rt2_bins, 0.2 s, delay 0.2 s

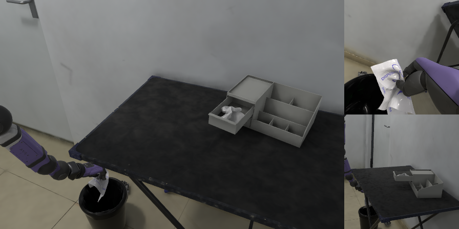R 97 262 391, 8 23 -97, 33 91 24, 0, tips 19 48 120, 20 63 123, 4 48 123, -13 51 120, -28 53 107. Base. Camera 765 -400 1352, -33 75 -57, 91 41 0

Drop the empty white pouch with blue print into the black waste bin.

0 128 128 121 128 128 128 255 128 128 128 128 128 128 128 128 128 128 128 128 128 128 128 128 128 128
